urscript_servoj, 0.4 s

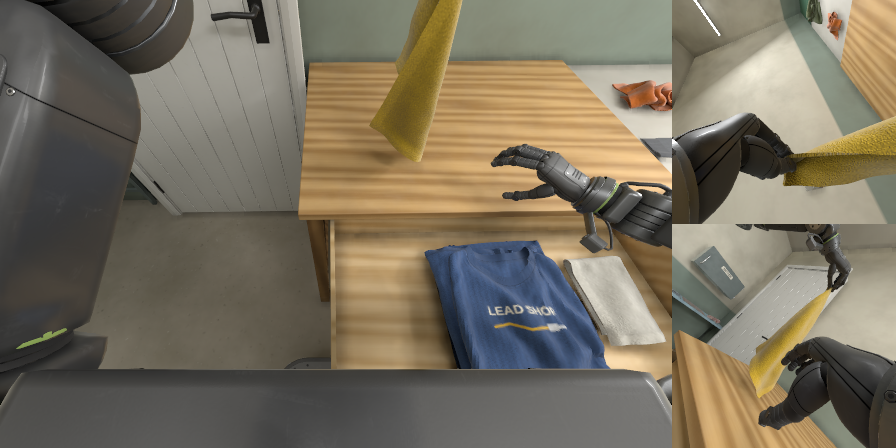R joints 69 93 -95 107 19 37 55, 465 -326 261, 49 55 -67, 45 50 74, 63, tips 12 1 105, 18 77 105, 4 77 105, -11 78 102, -23 76 91. L joints 121 -6 -91 67 45 -56 9, 616 -178 603, 91 23 -34, -33 91 -25, 0, tips 12 -33 105, 17 -43 106, 4 -41 106, -11 -38 102, -23 -40 92. Torso joints 661. Base. Head 0 57. Camera 123 -3 636, 54 0 -84, 0 -100 0
servoj([1.2093, 1.6294, -1.6529, 1.8685, 0.3392, 0.6502, 0.9583]) # right
rq_move(54) # right
set_thumb([0.012, 0.001, 0.105]) # right
set_index([0.018, 0.077, 0.105]) # right
set_middle([0.004, 0.077, 0.105]) # right
set_ring([-0.011, 0.078, 0.102]) # right
set_little([-0.023, 0.076, 0.091]) # right
servoj([2.1183, -0.1114, -1.5799, 1.1678, 0.7800, -0.9760, 0.1612]) # left
rq_move(255) # left
set_thumb([0.012, -0.033, 0.105]) # left
set_index([0.017, -0.043, 0.106]) # left
set_middle([0.004, -0.041, 0.106]) # left
set_ring([-0.011, -0.038, 0.102]) # left
set_little([-0.023, -0.040, 0.092]) # left
set_torso([0.661])
set_base([0.000, 0.000, 0.0000])
set_head([-0.0005, 1.0005])

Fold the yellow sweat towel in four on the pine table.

servoj([1.2094, 1.6285, -1.6527, 1.8684, 0.3390, 0.6491, 0.9587]) # right
rq_move(55) # right
set_ring([-0.010, 0.077, 0.102]) # right
set_little([-0.024, 0.079, 0.090]) # right
servoj([2.1288, -0.0933, -1.5695, 1.3102, 0.7417, -1.0754, 0.2506]) # left
set_thumb([0.014, -0.048, 0.100]) # left
set_index([0.016, -0.033, 0.102]) # left
set_middle([0.004, -0.037, 0.103]) # left
